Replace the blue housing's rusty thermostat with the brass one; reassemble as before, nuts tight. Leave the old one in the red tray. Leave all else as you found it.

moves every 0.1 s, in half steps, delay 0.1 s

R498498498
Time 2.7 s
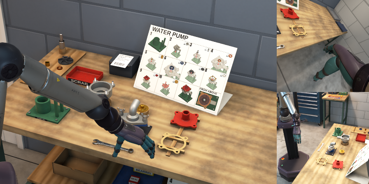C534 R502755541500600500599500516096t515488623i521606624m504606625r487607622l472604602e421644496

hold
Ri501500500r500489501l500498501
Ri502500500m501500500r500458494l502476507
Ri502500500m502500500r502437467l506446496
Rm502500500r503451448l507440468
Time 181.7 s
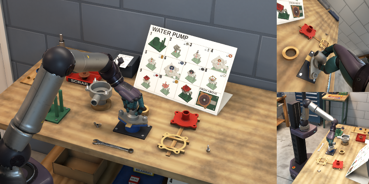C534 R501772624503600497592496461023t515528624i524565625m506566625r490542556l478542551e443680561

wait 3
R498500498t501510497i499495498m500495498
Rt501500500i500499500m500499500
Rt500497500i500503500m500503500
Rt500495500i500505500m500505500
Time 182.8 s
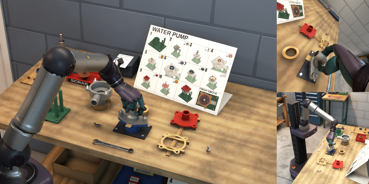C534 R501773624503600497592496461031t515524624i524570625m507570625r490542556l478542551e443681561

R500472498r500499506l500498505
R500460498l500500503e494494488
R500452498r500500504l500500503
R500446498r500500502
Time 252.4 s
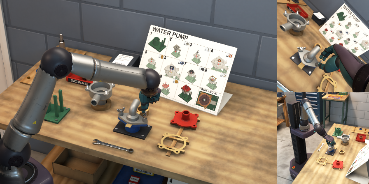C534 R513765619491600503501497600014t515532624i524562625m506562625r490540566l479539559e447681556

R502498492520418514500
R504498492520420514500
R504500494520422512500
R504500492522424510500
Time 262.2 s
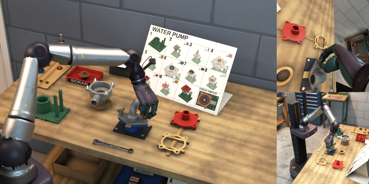C534 R515772620488599507556513418010t513534624i523558625m507560625r490540559l479540554e420707611

R498478500502476504500t503500500i500502500r500501501l500500501
R498460500514412508500t502499500m500499500r500500502l500499502
R498456500522370506500t501500500r500500503l500499502
R494468498524352498500t500498501i500502501m500502501r500500503e457372388
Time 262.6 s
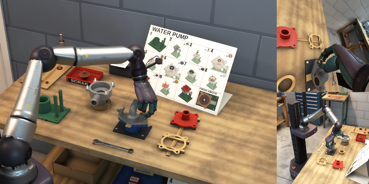C534 R514768620485599506565514426011t515534624i523560625m506560625r490541560l478540555e417699606

R494484500522352492500l500500502e481380370
R492494500522356488500m500502500r500500502e513394358
R494496498518366484500r500500502l500500502
R494496498514376480500
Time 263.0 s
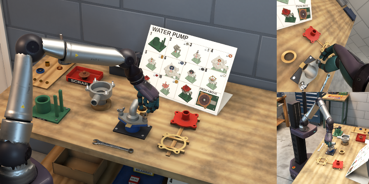C534 R513766620482598506598518499015t515532625i523562626m506562625r490541563l478540557e417681584

R494494498510384476500r500500502l500500502
R492496498510386478500
R494496496508388482500l501500501
R496496496508384488500
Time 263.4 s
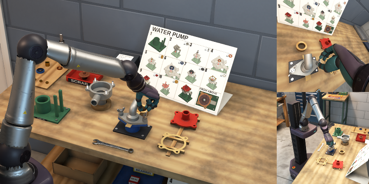C534 R512766620491600502580506560015t515532625i523562626m506562625r490541565l478540559e425675567

R498496496512372494500e592522464
R500496496516364500500
R502498494520374504500
R504496492522392508500
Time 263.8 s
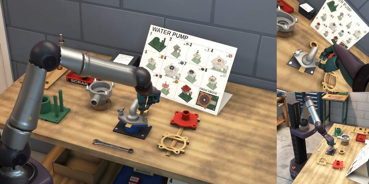C534 R512765619493600501523500597015t515532625i523562626m506562625r490541566l479540559e440679562

R504498490520410512500
R502498492520418514500
R502500492520420514500
R504500492520422512500
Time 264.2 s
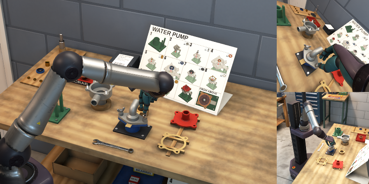C534 R513765619485599507471489595015t515532625i523562626m506562625r490541566l479540559e456689561

R504502492522422510500
R504506494520430510500
R502526496514450508500
R500542498506478504500
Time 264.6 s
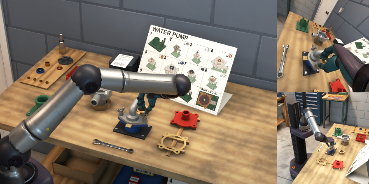C534 R513766618477597510436477573015t515532625i523562626m506562625r490541566l479540559e468702563

R496540498496516498500
R494524500488546494500e460452496
R492508502482566492500
R492502502478574492500
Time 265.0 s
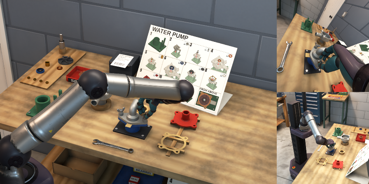C534 R513771618478597510442479579015t515532625i523562626m506562625r490541566l479540559e465698563

R494500502480578490500
R494498502482578488500
R494498502484578486500
R494498504482584488500t501501499m500499500
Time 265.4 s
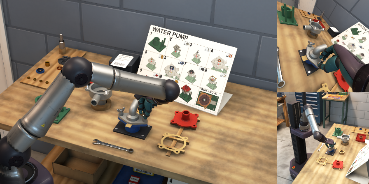C534 R513772619486599506480491597016t514531625i523562626m506563625r490541566l479540559e452686562

R496498504482606490500
R498498504484626494500
R498496502488632500500m500498500
R500496502492626504500t502502500e402476545
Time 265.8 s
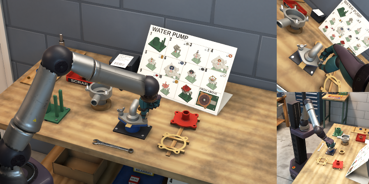C534 R513772619493600502537501593017t514531624i523562626m506563626r490541566l479540559e435677564

R502498502494618508500m500498499
R504498502494612512500t503502500m500497499
R506496502494610516500m500497499
R508498500490612516500m500497499e433548626
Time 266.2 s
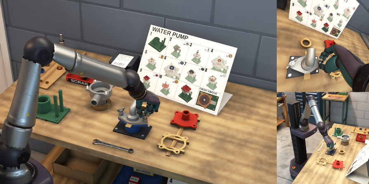C534 R513772620488599504586508550015t515532624i523562626m506563626r490541566l479540559e423677575

R506496500486620514500e431572646
R506496500480630512500
R504494500476640508500t501502500m500498499
R504496500474648506500
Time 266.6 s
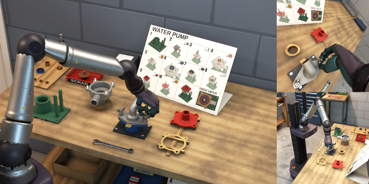C534 R514772620482598507597519485015t516531624i523562626m507562625r490541566l479540559e414690598

R502496498472654500500
R500498498472646494500
R498500496478604494500t501502499
R498496498490546498500t501502499m499498499
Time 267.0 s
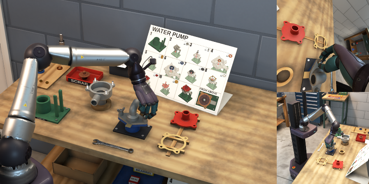C534 R514772620488599506555511417015t515532625i523562626m507562625r490541566l479540559e419710614

R498476498506470504500
R500458498516408508500e458414450
R498456500522368504500e446378416
R496470498524352498500t499499501m500500501e457368390
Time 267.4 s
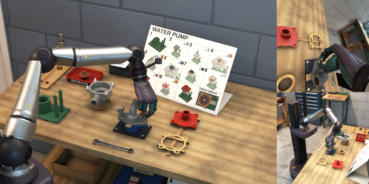C534 R514768620485599506567515427013t516533624i523562626m506560624r490541566l479540559e415701608

R494486500524352492500m500502501
R494494498522356488500
R494496498518366484500
R494496498514374478500
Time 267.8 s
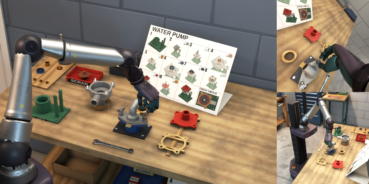C534 R513766620482598506598518500015t515532625i523562626m506562625r490541566l479540559e416682586

R492494498510380476500
R492494498510382478500
R494494496508382482500e568488422
R496496496510376488500
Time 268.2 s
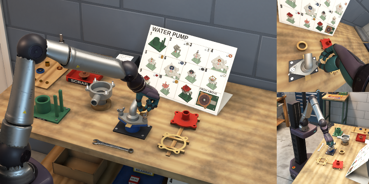C534 R512766620490600502578506563015t515532625i523562626m506562625r490541566l479540559e425675568

R498496496514364494500
R500496494514376498500
R502496494512414500500
hold
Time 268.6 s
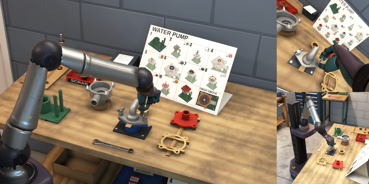C534 R512766619493600501520500598015t515532625i523562626m506562625r490541566l479540559e439679564

hold
hold
R498498498502498502500
hold
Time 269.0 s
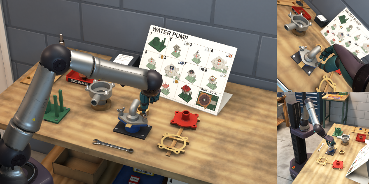C534 R512765619493600503508498600015t515532625i523562626m506562625r490541566l479540559e441680563

hold
R500500498506476502500
R502500496510452506500
R504500494514432510500
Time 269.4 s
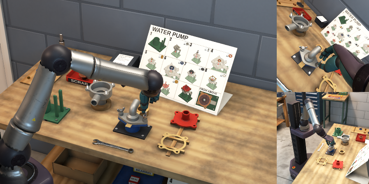C534 R512765619492600504502496600015t515532625i523562626m506562625r490541566l479540559e444682563

R504500494516424514500
R504498494518422512500e588572512
R502498494520424510500
R502500494522424510500
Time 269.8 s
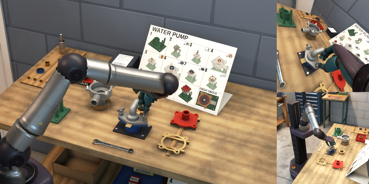C534 R513765619483598507462487591015t515532625i523562626m506562625r490541566l479540559e458692564

R502500494522428510500
R502500494516448508500
R500500496
hold
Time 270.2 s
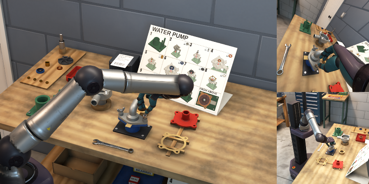C534 R513765618475596510433475570015t515532625i523562626m506562625r490541566l479540559e468702566

hold
hold
hold
R500522500500498500500
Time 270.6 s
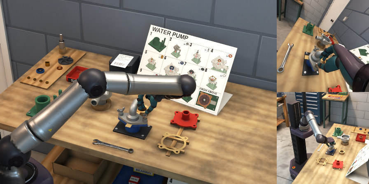C534 R513765618474596510432474568015t515532625i523562626m506562625r490541566l479540559e468703566

R500542498500502500500
R498542500494522496500
R496526500486548494500
R492508500480566492500
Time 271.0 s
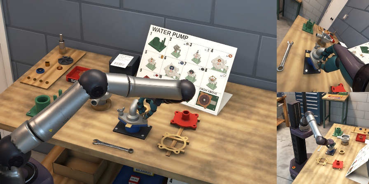C534 R513771618477597510438477575015t515532625i523562626m506562625r490541566l479540559e467701565

R492502502478574492500e428424498
R494500502480576490500e420426500
R494498502482578488500
R494498502484578486500t501501499m501499500
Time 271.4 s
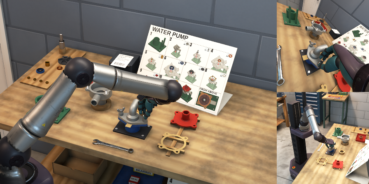C534 R513772619485599507474489596016t514531625i523562626m506563625r490541566l479540559e455689565

R496498502484582486500
R496498504484602490500
R498498504484624494500
R498498502486632500500
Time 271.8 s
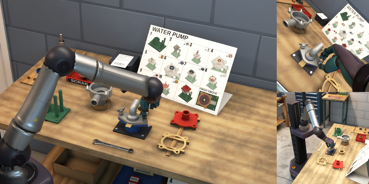C534 R513772619492600503527500596017t514530624i523562626m507563626r490541566l479540559e439680565

R500498502490628504500t502502500e400476541
R504496502494622508500t502502500m499498499
R506498502494616512500t502502500
R506496502494614516500e427532610
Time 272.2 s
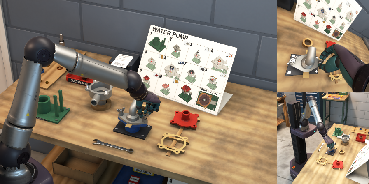C534 R513772619489599504582507557016t515532624i523562626m506563626r490541566l479540559e425677573

R508498500490616518500t502502500
R506496500486624514500
R506496500480632512500
R504496500476642508500t501502499m500498499
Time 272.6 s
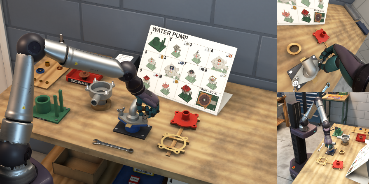C534 R514772620483598507598518493015t515532625i523562626m506562625r490541566l479540559e414687595

R504496498474650506500
R502496498474654500500e539650612
R502498496474642494500
R500502496480600494500
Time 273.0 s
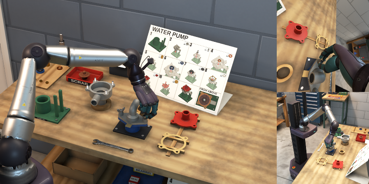C534 R515772620487599506561513421015t515532624i523562626m506562625r490541566l479540559e416709614

R498496496490540498500
R500476498506462506500m499498500
R500460498518402510500
R498460498524364504500
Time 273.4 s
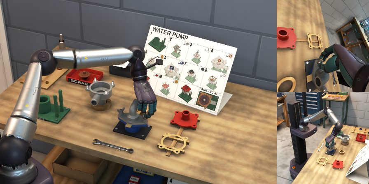C534 R515769620487599506561513422013t516533624i523562626m506560625r490541566l479540559e417708613

R496472498524352498500t500499500m501501500
R494488500522352492500t499499501e485368370
R494496500522358488500e519382356
R492498498518366484500
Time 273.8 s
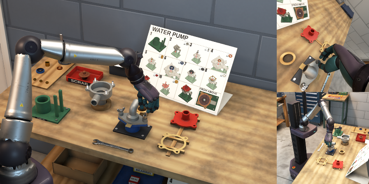C534 R514766620482598506598518493014t515532625i523562626m507561625r490541566l479540559e413687594

R492496498514374480500
R492494498510380476500
R494494498510384478500
R496494496510384482500e570488424
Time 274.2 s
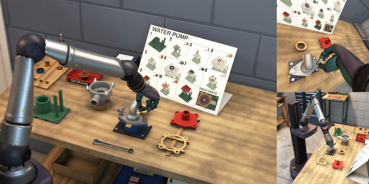C534 R513766620490599502581507558014t515532625i523562626m507561625r490541566l479540559e422676573

R496496494510376488500
R498496496514364494500
R500496494518364500500
R504496492522382506500
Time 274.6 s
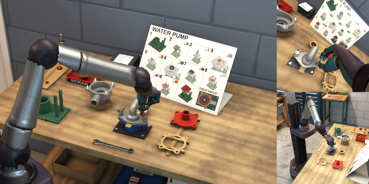C534 R512766619493600501524501597014t515532625i523562626m507561625r490541566l479540559e436679566

R504496492522400510500
R504496492520414514500
R502498492518420514500
R504500492520422512500
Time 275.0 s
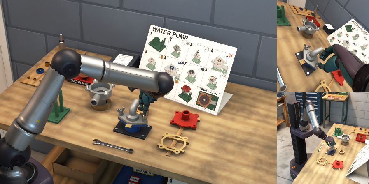C534 R513765619486599506472490595014t515532625i523562626m507561625r490541566l479540559e452688566

R504500492522422510500e584578512
R504500494522424510500
R502512494518436510500
R500536496512460508500
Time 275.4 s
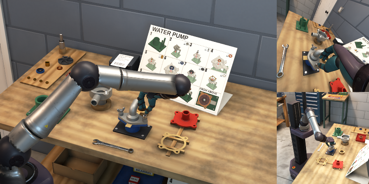C534 R513766618477597510437477574014t515532625i523562626m507561625r490541566l479540559e465700567

R498544498502494502500
R496534500492530496500
R494516502484556492500
R492504502480570492500
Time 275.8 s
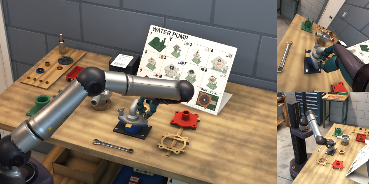C534 R513772618478597510441479578014t515532625i523562626m507561625r490541566l479540559e465700567

R494500502480576492500
R494500502482578490500e418430500
R494498502482578488500
R494498502482578486500t501501499
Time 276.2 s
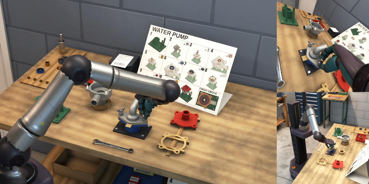C534 R513772619486599507479491597016t514531625i523562626m507562625r490541566l479540559e452688567

R496498502482590488500
R496500502484614492500m499500500
R498498502486630496500
R500496502490632502500t502502500
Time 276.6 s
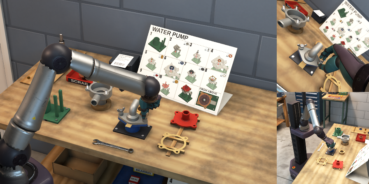C534 R513772619492600502535501593016t514531624i523562626m506563625r490541566l479540559e436679568

R502496502492626506500m500499500e404486550
R504498502494618510500m500498500
R506498502492614516500t502501500
R506498502492614518500t502501500m500497500
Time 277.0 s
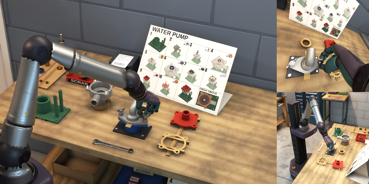C534 R513772619488599504586508550016t515532624i523562626m506563626r490541566l479540559e422678577

R508498500488620516500e427576644
R506496500482628512500m500497499
R506496500478636510500
R504494500474646508500
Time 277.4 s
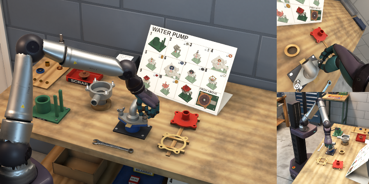C534 R514773620483598507597518484016t515531625i523562626m506562626r490541566l479540559e412692600

R504496498474652502500t501502499
R502498496472654496500m500498499
R500500496476622494500t502503499
R498500496484574496500e546570530
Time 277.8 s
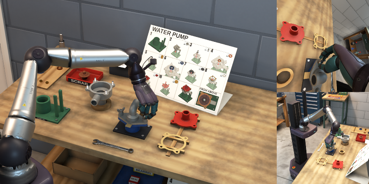C534 R515772620489599506554511416015t515532624i523562626m506562626r490541566l479540559e417713616

R498486496500500502500
R500464498514430508500
R498456498522380506500t501502500
R496464498524356500500t500500501m500500499e446362408
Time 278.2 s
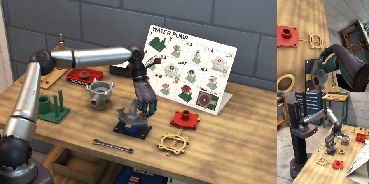C534 R515768620485599507568515428012t516534624i523562626m506560625r490541566l479540559e415707613

R494482500522350494500t499499501m500501500
R494492500522354490500
R494496498520362486500t499499500m500501501
R494496498516370482500
